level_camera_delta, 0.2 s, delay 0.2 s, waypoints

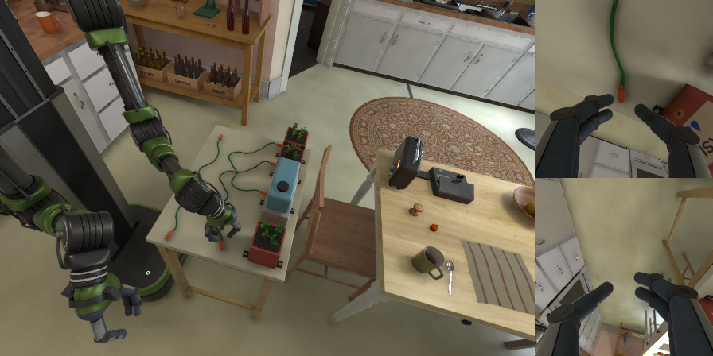R -242 685 106, 30 92 -26, 12 23 96, 29, tips 0 -23 146, 12 22 147, -12 22 147. L -58 800 384, 1 100 -7, 99 0 15, 28, tips 0 23 146, 12 -22 147, -12 -22 147. Base. Camera 877, 9 77 63, 99 -12 0

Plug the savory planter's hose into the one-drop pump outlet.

R500499501t500500500i500500500m500500500 L500504496500501500499t500500500i500500500m500500500 B500501500
